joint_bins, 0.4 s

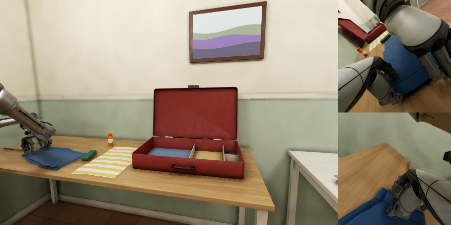R joints 48 3 -60 79 55 -61 -21, 540 207 43, 0 0 -100, 0 100 0, 48, tips 13 19 134, 25 83 135, 6 83 135, -12 83 131. L joints 40 33 -32 75 81 -78 -64, 663 206 43, 0 0 -100, 0 100 0, 47, tips 13 -19 134, 25 -83 136, 6 -82 135, -11 -83 132. Torso joints 814. Base. Camera -449 -1246 509, 95 29 -14, 28 -96 -2

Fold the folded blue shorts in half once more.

126 127 127 119 130 134 120 117 128 128 128 128 128 128 128 128 128 128 128 128 128 123 126 119 126 132 122 115 128 128 128 128 128 128 128 128 128 128 128 128 128 128 128 128
